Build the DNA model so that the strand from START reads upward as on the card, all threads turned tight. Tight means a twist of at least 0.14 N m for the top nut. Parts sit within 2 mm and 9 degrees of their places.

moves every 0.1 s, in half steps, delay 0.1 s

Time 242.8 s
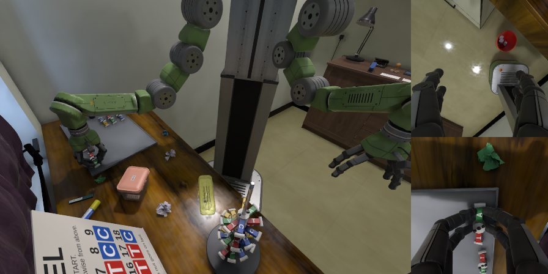C539 R391642380497600504428500431006t518489645i518512645m482516646r482481646e457587420 L617608338500600500404500528126t518574647i518426647m482426647r482574647e595574406

R503464499t500515493i500479490m500475488r500524490
R512456491500494500500
R523452481500486500500
R536446470500478500500t500516492i500478489m500473487r500526489
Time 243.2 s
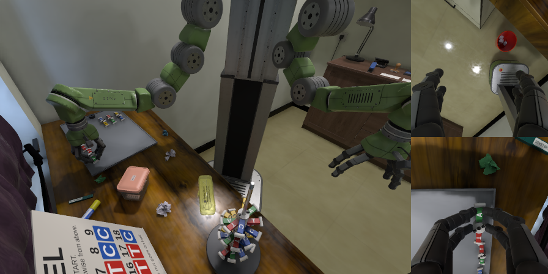C539 R392634378496600503430500428006t518489645i518512645m482516646r482481646e457586419 L617608338500600500404500528126t518574647i518426647m482426647r482574647e595574406

R547444461500470500500t500519490i500474486m500470484r500529486
R557440452500464500500t500521489i500471484m500467482r500533484
R565436446500460500500t500522488i500470483m500465481r500534482
R573434441501454498500
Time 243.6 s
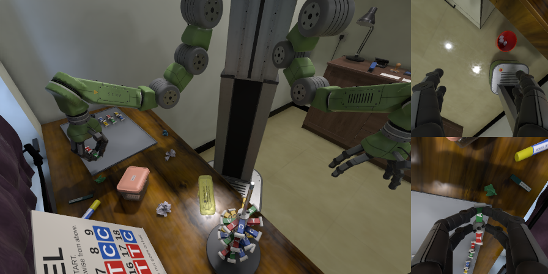C539 R402622369495600502448499414006t518490645i518511645m482516646r482481646e460585416 L617608338500600500404500528126t518574647i518426647m482426647r482574647e595574406

R580434436501448498500m500465480
R585432432501444498500
R589430432501442498500
R592428432500438500500
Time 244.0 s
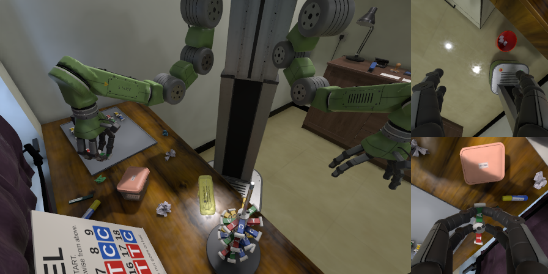C539 R419608355494600500484500401005t518490645i518511645m482516646r482481646e467578411 L617608338500600500404500528126t518574647i518426647m482426647r482574647e595574406

R594428433500436500500
R596428434501436498500
R597430435501434498500
R598430438500432500500
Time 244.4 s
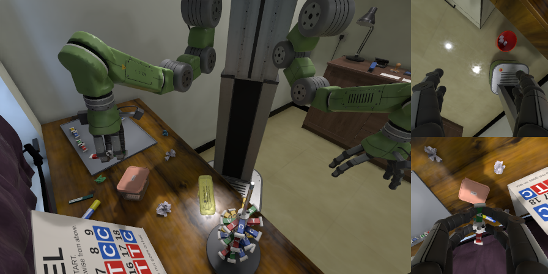C539 R440593341494600499531500405005t518490645i518511645m482516646r482481646e474563406 L617608338500600500404500528126t518574647i518426647m482426647r482574647e595574406

R600432439498432499500
R600432441499434497500
R602434442499434497500
R605436446498436499500
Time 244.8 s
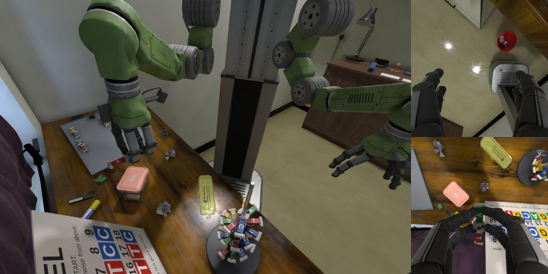C539 R461579328496600496573501431005t518490645i518511645m482516646r482481646e482549399 L617608338500600500404500528126t518574647i518426647m482426647r482574647e595574406

R605438449500436500500
R606444452500438500500t500519490i500474486m500468483r500531485
R605450453499440497500t500520489i500472484m500466481r500532483
R601462460499444497500t500522488i500471483m500465480r500534482
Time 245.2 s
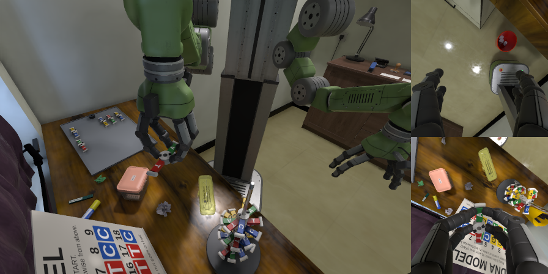C539 R484567316498600496596501472006t518490645i518511645m482516646r482481646e490536391 L617608338500600500404500528126t518574647i518426647m482426647r482574647e595574406

R596472464498448499500
R591486468498452499500
R585496474498458499500
R575506480498464499500
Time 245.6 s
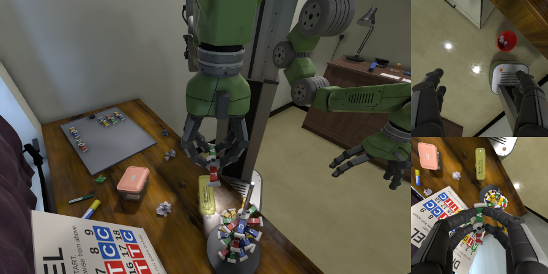C539 R505562309500600496600501509005t518490645i518511645m482516646r482482646e499529383 L617608338500600500404500528126t518574647i518426647m482426647r482574647e595574406

R564512482498468499500
R549514488497476498500
R535514493497482498500
R517512499498490499500t500519490i500474486m500468482r500531484
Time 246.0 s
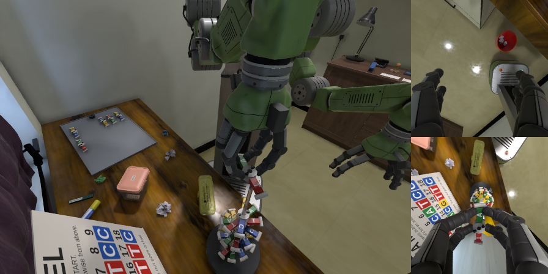C539 R517564305501600496596501529005t518490645i518511645m482516646r482482646e506529379 L618609338500600500404500528126t518574647i518426647m482426647r482574647e595574406

R504508500t500514493i500481491m500474487r500524489
R499504502
Rr500525489
hold
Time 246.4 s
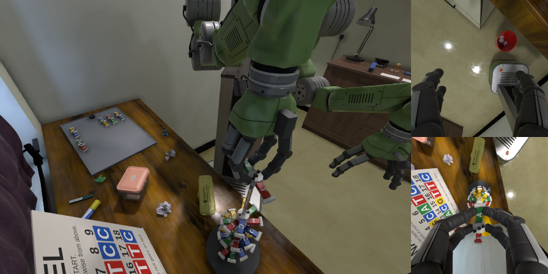C539 R520566304501600495594500534006t518489645i518512645m482516646r482481646e507531379 L617608338500600500404500528126t518574647i518426647m482426647r482574647e594574406

hold
hold
hold
R494498506
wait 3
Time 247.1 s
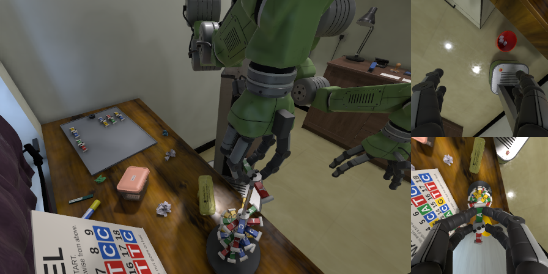C539 R519566305501600495594500533006t518489645i518512645m482516646r482481646e507531379 L617609338500600500404500528126t518574647i518426647m482426647r482574647e595574406

R501502503500498500500
R502506501500494500500
R502508501
R501510503
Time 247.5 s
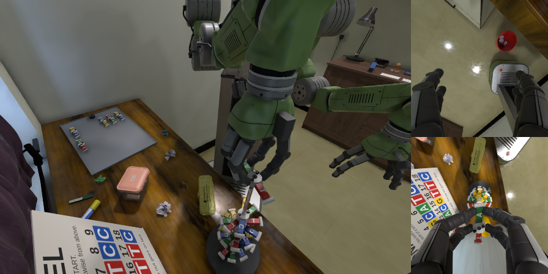C539 R520567304501600495593500536006t518489645i518512645m482516646r482481646e507531379 L617609338500600500404500528126t518574647i518426647m482426647r482574647e595574406

R498514503
R497516505
R497514505t500515493i500479491m500472486r500527488
R498512503t500518491i500476488m500469484r500530485
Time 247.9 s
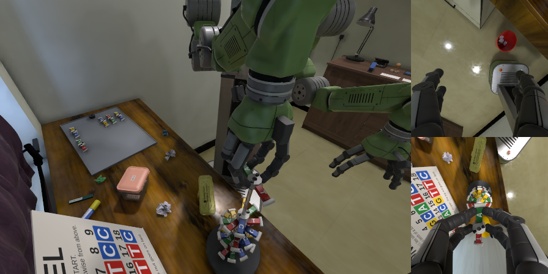C539 R520569304502600494593501536006t518489645i518512645m482516645r482481646e507533379 L618608338500600500404500528126t518574647i518426647m482426647r482574647e595574406

Rt500520489i500473485m500466481r500533482
Rt500521489i500471484m500465480r500535482
R498510503r500534482
R498500503
R498488503
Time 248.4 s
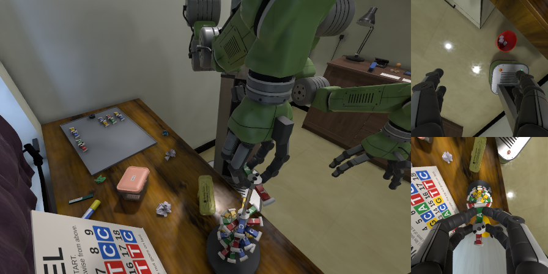C539 R520569304502600494593501536006t518490645i518511645m482516645r482482645e507534379 L617608338500600500404500528126t518574647i518426647m482426647r482574647e595574406

R498482503
R499480502t500515493i500479490m500472486r500527488
R509486496t500514493i500481491m500474487r500524489
R522492487r500525489
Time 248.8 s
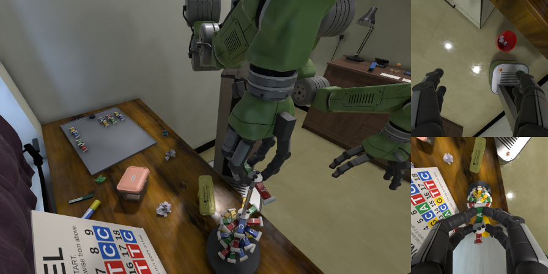C539 R520566304502600495593500536006t518490645i518511645m482516645r482481645e507531379 L617609338500600500404500528126t518574647i518426647m482426647r482574647e595574406

R535496477
R544496470t500515492i500479490m500472486r500527487
R538496476t500518491i500476488m500469484r500530485
R523496486t500520489i500473485m500466480r500533482
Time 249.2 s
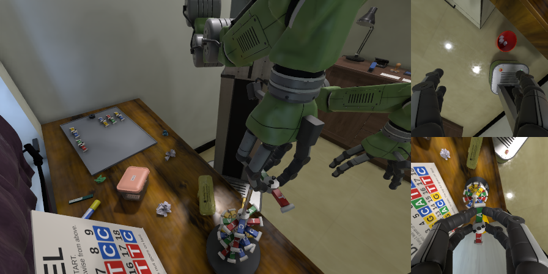C539 R525565300501600496593500536006t518489645i518512645m482516645r482481646e511528373 L617608338500600500404500528126t518574647i518426647m482426647r482574647e595574406

R509496496t500521489i500471484m500465480r500535481
Rt500516493i500479490m500472486r500527487
Rt500514494i500481492m500474488r500525489
R498498503498500499500m500474487
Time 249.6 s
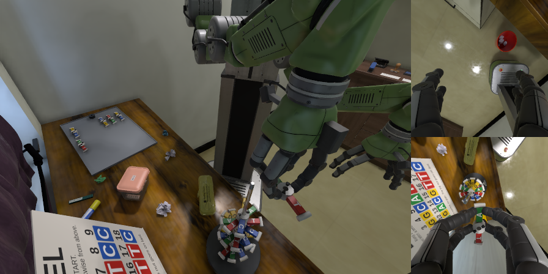C539 R530565297501600495593500536006t518489645i518511645m482516645r482481645e513527372 L617608338500600500404500528126t518574647i518426647m482426647r482574647e594574406

Rt500514493i500481491
hold
hold
hold
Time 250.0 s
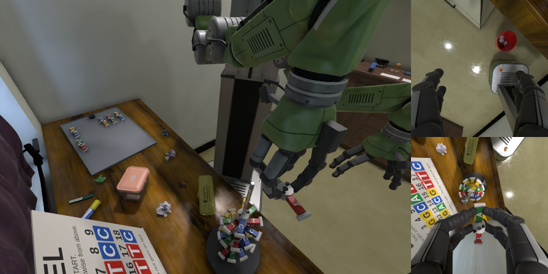C539 R530565297502600495593500536006t518489646i518512646m482516646r482481645e513527372 L618609338500600500404500528126t518574647i518426647m482426647r482574647e595574406

hold
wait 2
R492500509
R482500515
R469504524
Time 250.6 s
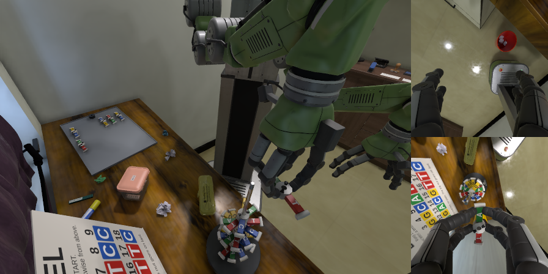C539 R529565298502600495593500536006t518489646i518512646m482516646r482481645e512528372 L618609338500600500404500528126t518574647i518426647m482426647r482574647e594574406

R463504531
R463504531t500515493i500479490m500472486r500527488
R468502525t500518491i500476487m500469483r500530485
R478502517t500520489i500472484m500466480r500533482
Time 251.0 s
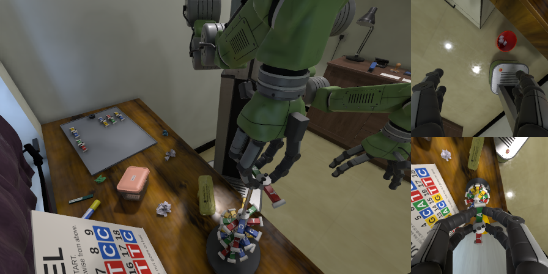C539 R522566303502600494593500536006t518489646i518512645m482516646r482481645e508531377 L617608338500600500404500528126t518574647i518426647m482426647r482574647e594574406

R487500511t500519490i500474486m500467482r500532484
Rt500514493i500481491m500474487r500525488
hold
hold
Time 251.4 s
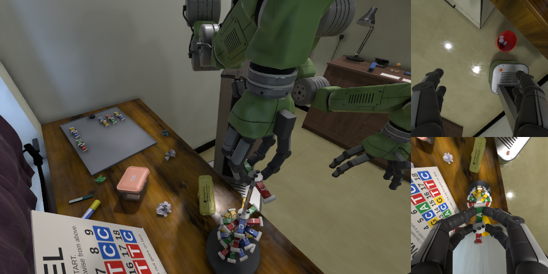C539 R520566304502600495593500536006t518489646i518512645m482516646r482481645e507532379 L618609338500600500404500528126t518574647i518426647m482426647r482574647e595574406

R497500505
R495502504
R496508502
R498512503
R500516504
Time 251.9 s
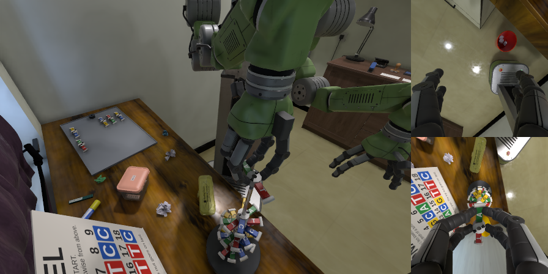C539 R519567304502600495593500536006t518489646i518512645m482516646r482481645e507533379 L617608338500600500404500528126t518574647i518426647m482426647r482574647e595574406

R500514504
R498510503
Re501480503
Re501478503
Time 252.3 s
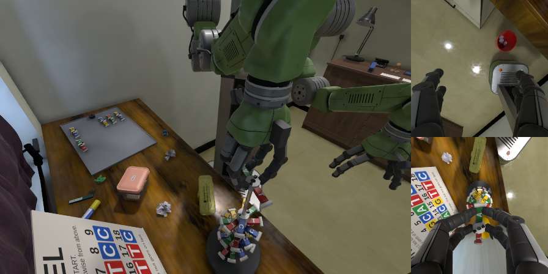C539 R520570305502600495593500536006t518489646i518512645m482516646r482481645e507535379 L617609338500600500404500528126t518574647i518426647m482426647r482574647e595574406

hold
Rt500496500i500501499m500473487e500484500
Rt500484501i500508500m500481492r500519492e502484501
Rt500477504i500514504e502484501
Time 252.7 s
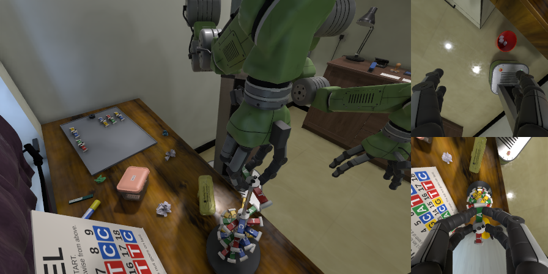C539 R520570305502600495593500536006t518489646i518512645m482516646r482481645e506535379 L618609338500600500404500528126t518574647i518426647m482426647r482574647e595574406

Rt500477503i500514504e502484501
R499498502t500477501i500515503
Rt500480499i500515502
Rt500484497i500515501m500485494r500516494
